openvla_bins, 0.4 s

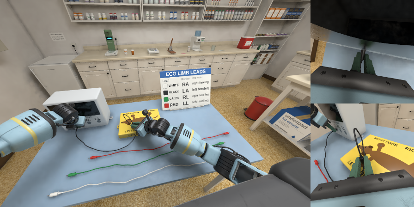R -133 132 640, -78 7 62, 49 -56 67, 12. L -483 139 644, -35 46 82, 94 13 33, 11. Base. Camera 572, 0 -78 -63

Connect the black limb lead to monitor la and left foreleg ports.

128 134 133 128 128 128 0 128 128 128 128 128 128 1 128 128 128
